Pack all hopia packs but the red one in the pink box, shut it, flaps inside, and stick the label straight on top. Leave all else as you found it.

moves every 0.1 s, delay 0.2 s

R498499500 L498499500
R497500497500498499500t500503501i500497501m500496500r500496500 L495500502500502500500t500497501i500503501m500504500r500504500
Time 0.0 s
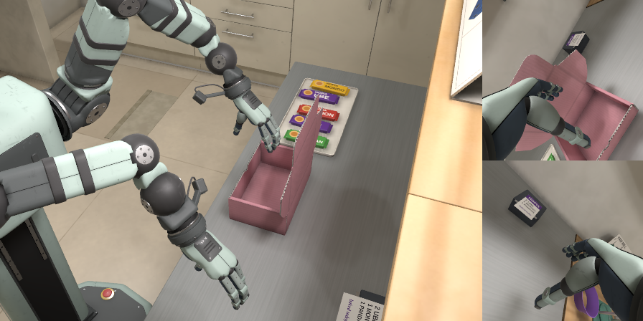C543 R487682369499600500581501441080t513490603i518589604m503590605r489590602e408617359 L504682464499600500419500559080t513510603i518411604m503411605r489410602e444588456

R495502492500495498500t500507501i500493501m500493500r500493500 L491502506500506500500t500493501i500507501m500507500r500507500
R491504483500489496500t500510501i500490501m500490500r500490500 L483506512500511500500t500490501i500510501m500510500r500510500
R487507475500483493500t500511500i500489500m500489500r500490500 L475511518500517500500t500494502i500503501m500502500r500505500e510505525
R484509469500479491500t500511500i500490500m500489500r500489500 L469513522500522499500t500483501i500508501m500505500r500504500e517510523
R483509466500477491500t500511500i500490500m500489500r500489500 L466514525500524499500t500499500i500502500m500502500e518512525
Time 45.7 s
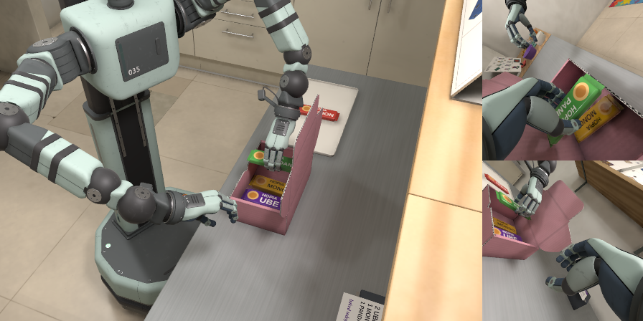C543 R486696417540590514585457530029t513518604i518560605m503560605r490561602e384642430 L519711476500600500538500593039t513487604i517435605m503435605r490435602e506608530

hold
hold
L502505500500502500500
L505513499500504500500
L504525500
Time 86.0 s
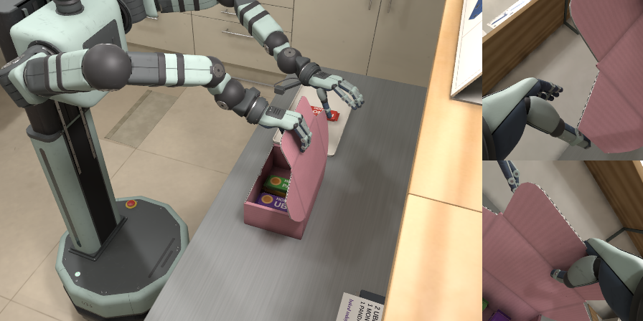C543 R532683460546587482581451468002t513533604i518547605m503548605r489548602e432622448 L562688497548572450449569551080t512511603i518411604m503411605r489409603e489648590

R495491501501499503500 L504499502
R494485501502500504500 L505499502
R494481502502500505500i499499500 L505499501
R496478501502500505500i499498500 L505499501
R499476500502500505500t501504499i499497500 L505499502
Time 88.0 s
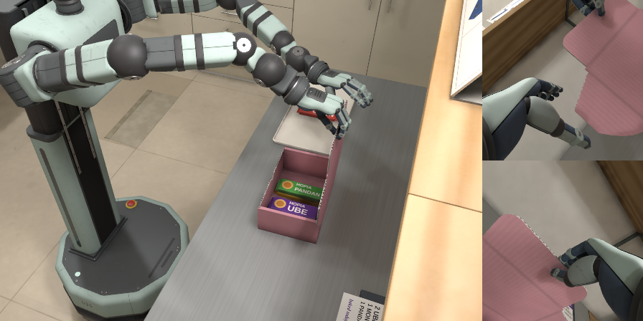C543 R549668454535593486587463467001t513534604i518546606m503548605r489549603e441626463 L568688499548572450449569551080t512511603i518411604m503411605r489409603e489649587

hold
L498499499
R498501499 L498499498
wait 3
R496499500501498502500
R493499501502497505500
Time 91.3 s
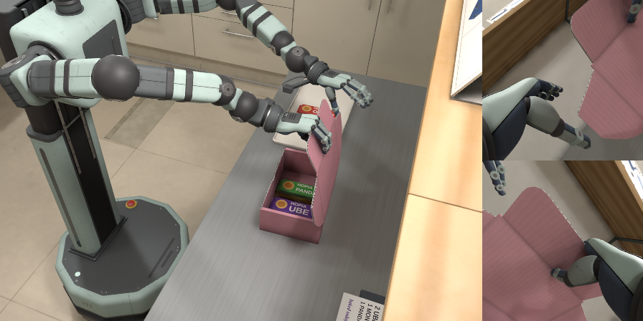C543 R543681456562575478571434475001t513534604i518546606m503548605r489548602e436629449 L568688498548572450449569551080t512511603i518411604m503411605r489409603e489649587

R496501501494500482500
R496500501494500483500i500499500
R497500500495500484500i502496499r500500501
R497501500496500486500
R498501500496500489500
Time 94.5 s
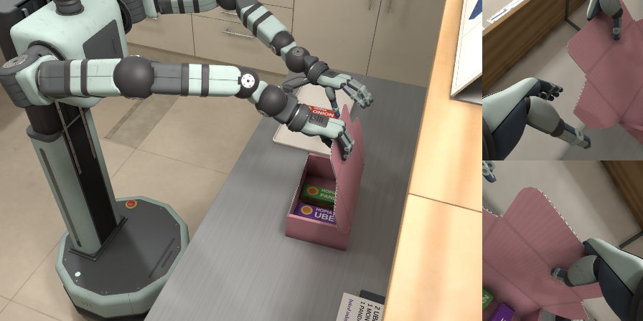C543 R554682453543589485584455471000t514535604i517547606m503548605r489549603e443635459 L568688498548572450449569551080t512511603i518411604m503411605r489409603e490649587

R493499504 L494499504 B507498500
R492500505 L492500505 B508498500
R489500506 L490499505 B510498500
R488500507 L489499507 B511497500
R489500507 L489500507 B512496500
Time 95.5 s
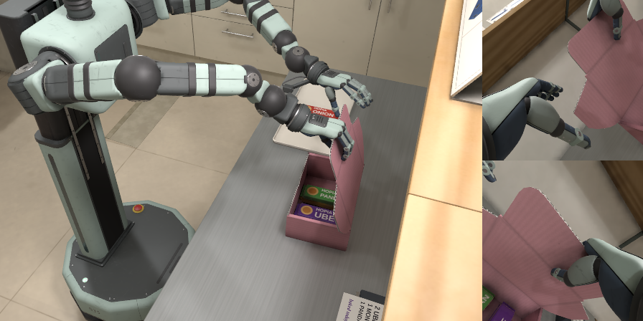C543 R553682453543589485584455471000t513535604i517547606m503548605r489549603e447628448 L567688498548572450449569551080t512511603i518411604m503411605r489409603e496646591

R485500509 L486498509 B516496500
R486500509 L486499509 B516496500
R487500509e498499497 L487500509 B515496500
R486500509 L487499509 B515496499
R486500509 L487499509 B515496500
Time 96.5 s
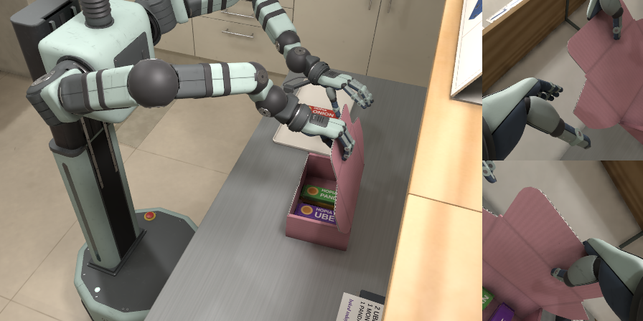C543 R554682452543589485584454471000t513535604i517547606m503548605r489549603e456622435 L568688498548572450449569551080t512511603i518411604m503411605r489409603e505646595

R492500504 L492499503 B508498500
R493501504 L493500504 B507498500
R494500503 L494500504 B505499500
R496500502 L496499502 B504499500
L497499500
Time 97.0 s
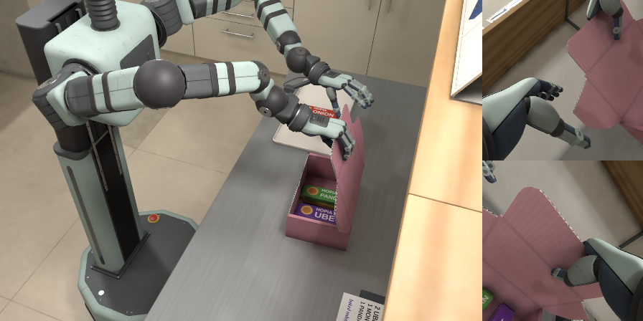C543 R554682452543589485584454471000t513535604i517547606m503548605r489549603e460621432 L568688498548572450449569551080t512511603i518411604m503411605r489409603e507646596

R498500500
hold
hold
hold
R499499499501499501500 L493500501
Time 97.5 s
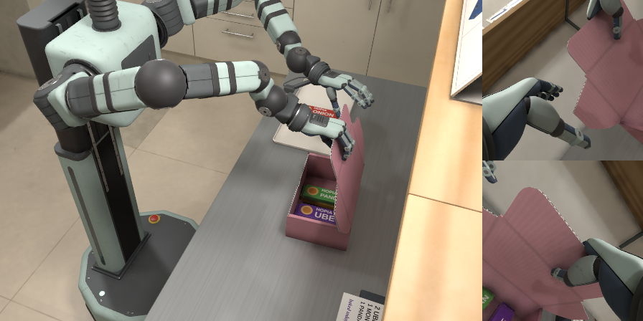C543 R554682452543589485584455471000t513535604i517547606m503548605r489549603e460620431 L568688498548572450449569551080t512511603i518411604m503411605r489409603e507646596

R501498498 L485501502
R503497498501499503500 L478503501
R504497498501499504500 L473506497
R507497497502500505500 L478511488
R509497496502500507500 L485516477500501500500
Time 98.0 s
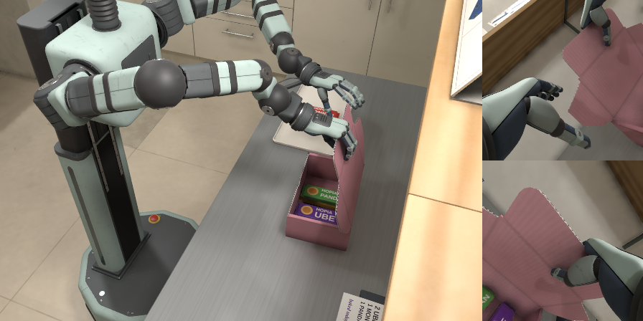C543 R555682452540591487586458471000t513535604i517547606m503548605r489548603e460620431 L561689499548572450449569551080t512511603i518411604m503411605r489409603e506646598

R510497495502500507500 L490518470
R510497495503500507500 L493519469500501499500
R509498496503500507500 L495518474
R508499496502500507500 L497517482
R507499496501500506500 L498516491e504514487
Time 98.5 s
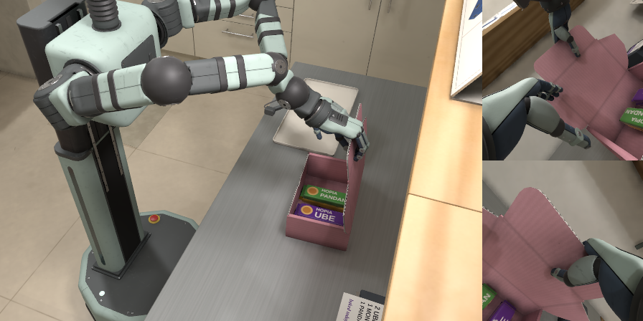C543 R560680450528596491591471470000t514535604i517547606m503548605r489548603e463621435 L554699486548572449450570552080t512511603i518411604m503411605r489409603e512651588

R506499497501500505500 L498514498
R504500498501500503500 L498510500
R501500498501500502500 L499507500
L499502499
R499500499
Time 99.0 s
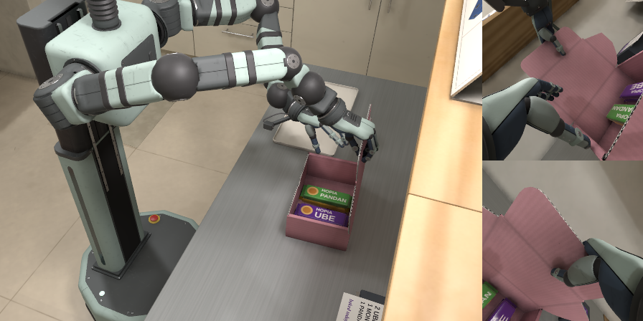C543 R564680449519598494593480469000t513535604i517547606m503548605r489548603e466623440 L554707483548572449450570552080t512511603i518411604m503411605r489409603e514657581

hold
hold
L498501498
L498502498
L499503499
L499504499t501500500
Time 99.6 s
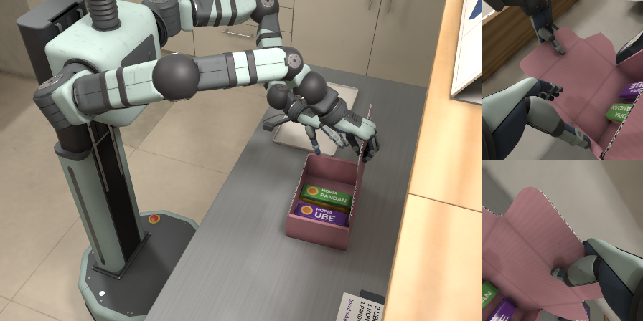C543 R564680449518598494593481469000t514535604i517547606m503548605r489548603e466623441 L554707482548572449450570552080t512511603i518411604m503411605r489409603e514657581

L499505499
L500506499
L500506499t502501500
hold
hold
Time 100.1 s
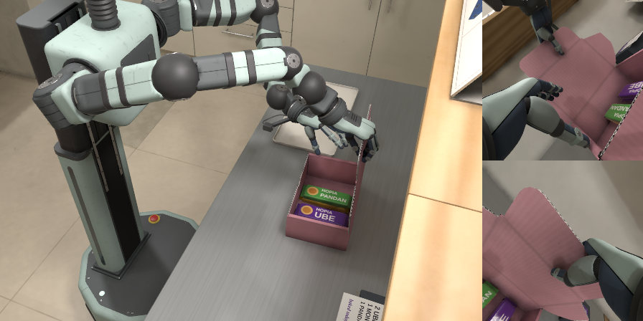C543 R564680449518598494593481469000t514535604i517547606m503548605r489548603e466624441 L554707482548572449450570552080t512509603i518411604m503411605r489409603e514657580

R499502499499500496500 Lt502503499
R498503499498500492500
R497503499497500489500 Lt502504499
R497504500496500486500
R497504500495500485500 Lt503504499
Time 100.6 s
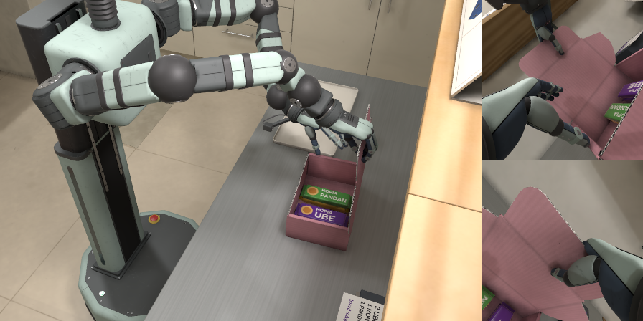C543 R564680449526596491591473470000t513535604i517547606m503548605r489548603e465623439 L554707482548572450450569552080t512509604i518411604m503411605r489409603e514657580

R497504499495500485500i500500499
R497504499495500485500i501501500
R497504499496501486500i501502500e500508493 Lt503505498
R498504499498501491500i501500499r501500499
Ri500499499 Lt503505498
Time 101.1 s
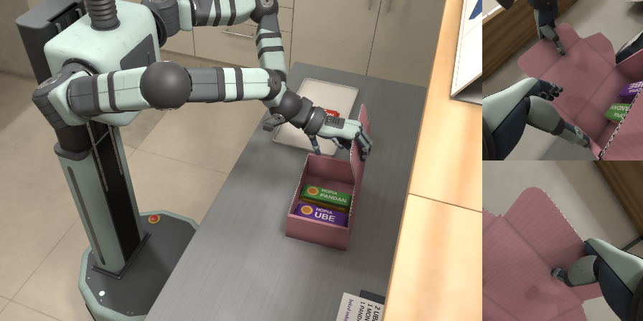C543 R563680449553583482578444474001t513534604i518548606m503548605r489548603e463624432 L554707482548572449450569552080t512509604i518411604m503411605r489409603e514657580

Ri499498499 Lt503506498
Lt503506498
hold
R500503498499500498500
R499503499498500493500
R498504499496500488500 Lt504507498
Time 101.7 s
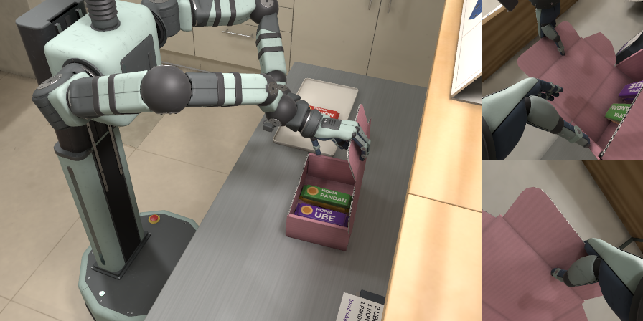C543 R563681449556581481576441474001t513534604i517547605m503548605r490549602e463624432 L554707482548572449450570552080t512509603i518411604m503411605r489409603e514657580

R498505499495500485500
R498505499495500484500
R498505499495500484500
R498505499495500484500
R498504499496500486500
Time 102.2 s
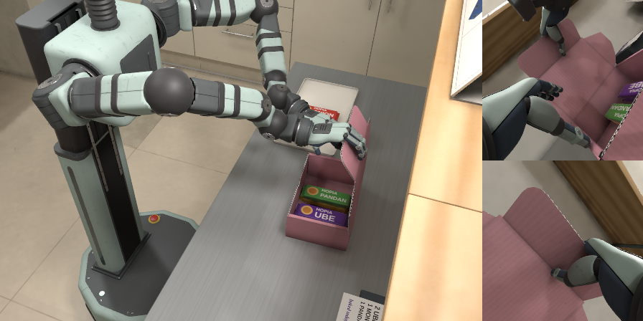C543 R562681450573564476561423480001t513534604i517547605m503548605r490548602e464626433 L554707482548572449450570552080t512510603i518411604m503411605r489409603e514657580

R499504498496500488500 Lt504507497
R500504498496500489500
R499503498497500490500
Ri500499501r499500501
R500502498i500497500 Lt503508497
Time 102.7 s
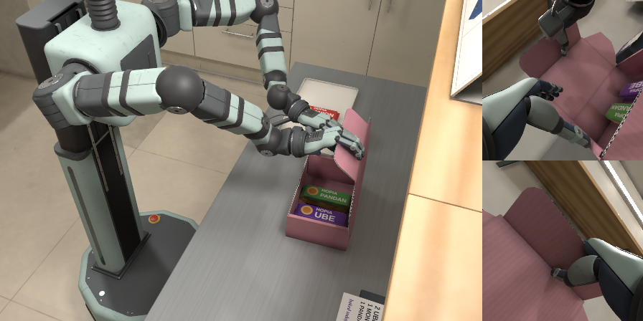C543 R562682450585544472542410486001t513535604i517547605m503548605r490548602e468629439 L554707482548572449450570552080t513510603i518411604m503411605r489409603e514657580

Ri500495500r498499501
hold
R500501498500500500500t500503499i500497499
R501500498502500506500t500501500i500499499r501500500
R501498498504500513500t500499500i500501500r501501500
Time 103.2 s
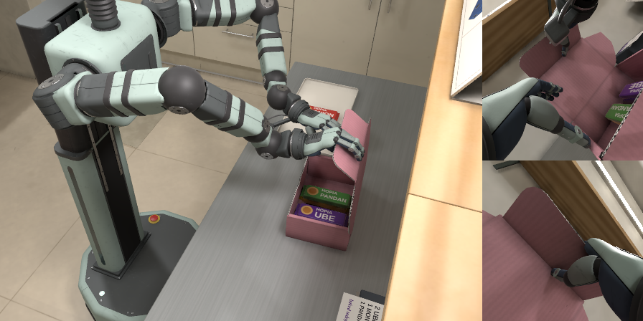C543 R562682450586542471540409487000t513534604i518546606m503548605r488548603e469630440 L554707482548572449450570552080t513510603i518411604m503411605r489409603e514658580

R501497498505500517500i500501500m500501500
R502496498506500517500t500499500i500502500m500502500r500502500
R502495498506500517500t500499500r500502500
R502494498506500517500t500497500i500504500m500504500r500504499
R499493499505500516500t500496500i500505500r500504499
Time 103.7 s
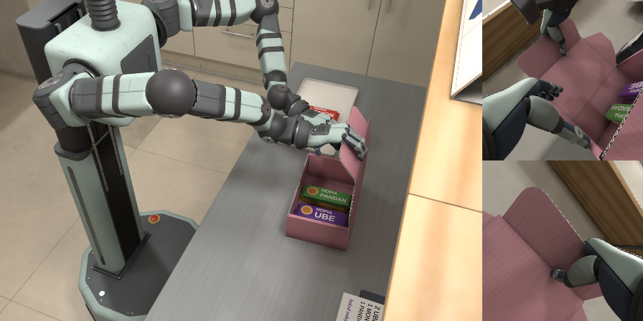C543 R563681450572565476562424479003t513533604i518548606m503549605r489550603e464627433 L554707482548572449450570552080t513510603i518411604m503411605r489409603e514657580

R495490500505500515500t500496499i499505499 Lt503508496
R492485502504500512500t500498500i500502500r500502500
R490482503503500509500 Lt503509496
R488479503503500508500t500501500i500499500e493489498
R486478504503500509500i500499500 Lt503509496
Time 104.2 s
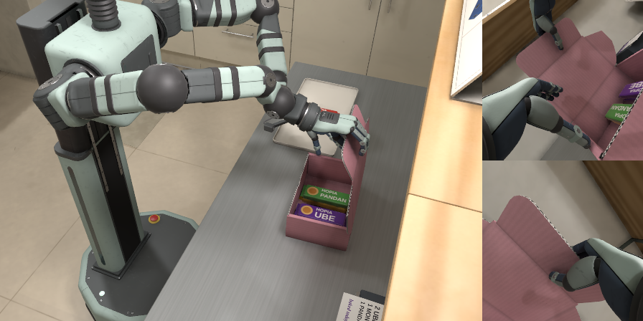C543 R560676450551584483580446473013t513528604i517553606m503553605r489554602e461622430 L554707482548572449450570552080t513510603i518411604m503411605r489409603e514657580

R485479504503500509500 Lt502508496
R486481504503500508500
R488484503502500508500
R490487503502500507500 L497505500501500500500
R493491502502500505500i500501500 Lt503507497
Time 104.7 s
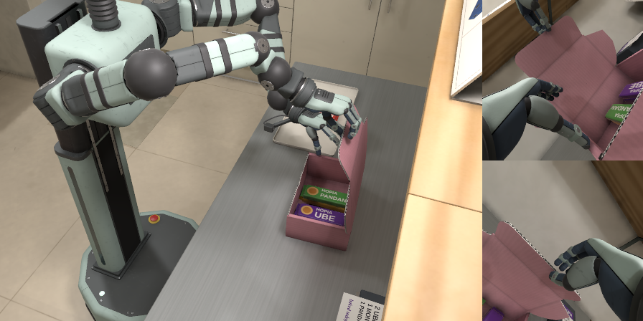C543 R552665453536593488588462470011t513528604i518552606m503553605r489554602e456614431 L554708482548572449450570552080t512510603i518411604m503411605r489409603e514658580

R495494501t500499501r500499500
R497497500500500501500t500498501 Lt503506497
Ri500499500 Lt503505497
Ri500499500
Lt503505498
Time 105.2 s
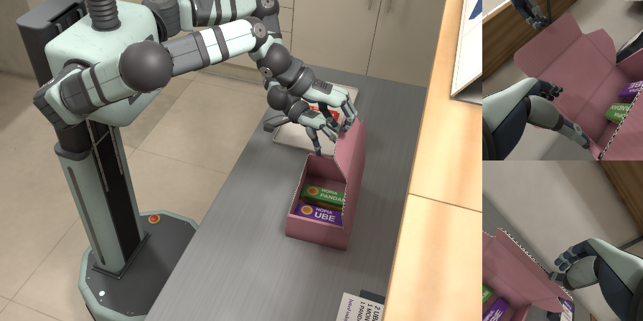C543 R550662453531595490590468470013t513527604i518553606m503553605r489553602e455612432 L554708482548572450450570552080t512510603i518411604m503411605r489409603e514657580

hold
hold
R499499500 Lt503505498
R500499500
hold
hold
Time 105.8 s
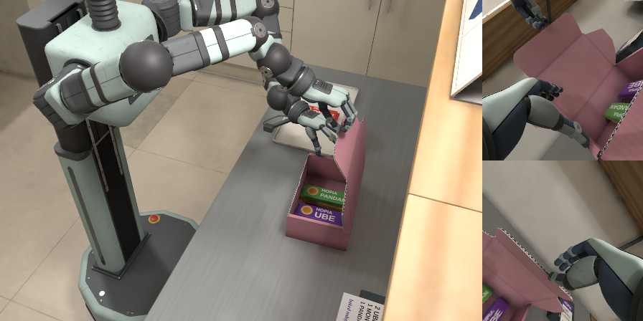C543 R550662453531595489590468470013t513527605i518552606m503553605r489553602e455612432 L554708482548572450450569552080t513509602i518411604m503411605r489409603e514658580

hold
R497500500t500504500i500495500m500496500r501496500
R495501501t500505500i500494500m500495500r501495500
R496502500t500505500i500493500m500495500r500495500
R499503499t499505500i500493500m500494500r500495500
R500503499t499505500m500495500r500495500
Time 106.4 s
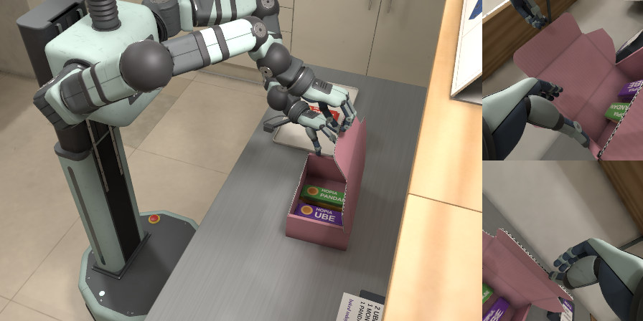C543 R550662454531595489590467470007t513529605i518549606m503550605r490550602e455611432 L554708482548572450450569552080t513509602i518411604m503411605r489409603e514658580

R500503500t500505500i500496499m500495500r500495500
R500503499t501509497i499493498m500497499r500496500
R499503499t503520491i499487495m500494497
R499503499t502519491i499488495
R500503499t502511496i498492497m500497499
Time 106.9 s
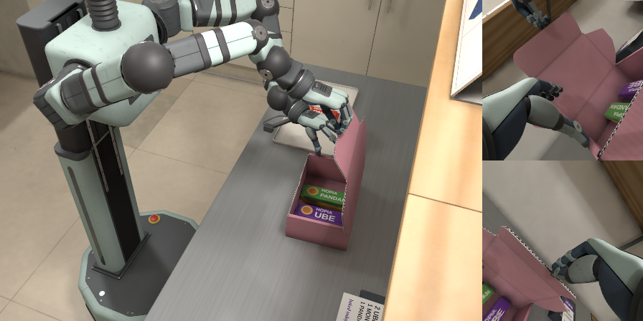C543 R550664454531595489590468470000t512535605i518543606m503543606r489543602e456612432 L554708482548572450450569552080t513509602i518411604m503411605r489409603e514658580

R500502499t501500500i497500500m501500500
R499502499t501498501i499502501
Rt502499500i501501500m500499499
R500503499t502501500
Rt501501499m500499500
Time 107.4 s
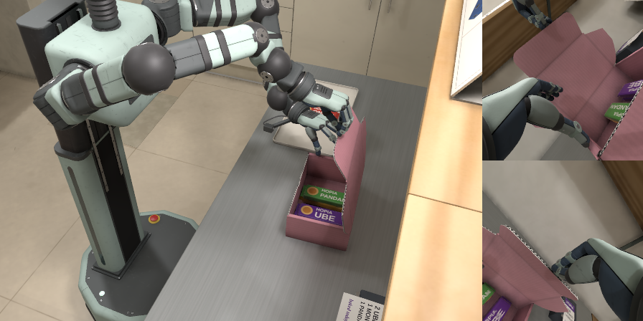C543 R551665454531595489590467470000t510538603i518541605m503544606r490542602e456613432 L554708482548572450450570552080t513509602i518411604m503411605r489409603e514658580

Rt501500499m500499500
R499502499t501504498i500499500m500498499
Rt501501499i501501500m500499499
Ri501502501
R497497499t502512495i499494497m501496498
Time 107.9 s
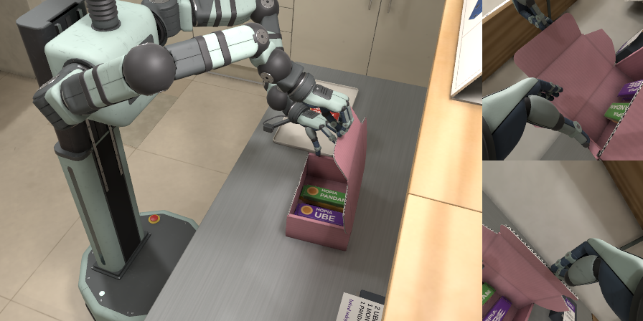C543 R551666454531595489590467470000t510538602i519539605m503543605r490542602e456613432 L554708482548572450450569552080t513509602i518411604m503411605r489409603e514658580

R496493499t504523488i498487493m501492496
R495490497t505527484i497484491m501490495
R494490496
R495493497i500486493
Rt507524486
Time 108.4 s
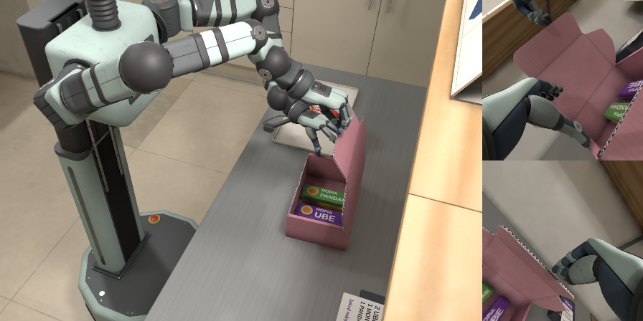C543 R549663453531595489590467470000t509542601i516537603m501543605r490542602e455612431 L554708482548572450450569552080t514509602i518411604m503411605r489409603e514658580

hold
Ri499486492
Rt505516491i500490495m503491496
Rt510516492i501501499m503494497r500501500
Rt522523486i504532504m500514505r499510503
Rt531527481i506561496m499549503r496542503
Rt533529474i507576480m500574486r496566490
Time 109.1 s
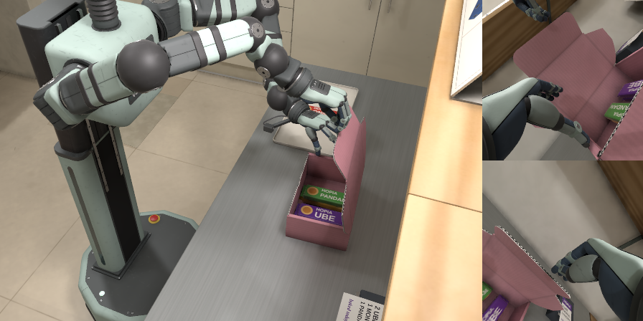C543 R549662452531595489590467470000t510546600i516537603m502544606r490542602e454611431 L554708482548572450450569552080t514509602i518411604m503411605r489409603e514658580

Rt528525470i504557479m503568476r497562480 Lt502505498
Rt510517476i500527482m503537479r500538479
Rt501511485m502511491r500517486
Rt500506492m500505494r500508492
Rt499502498i499501498
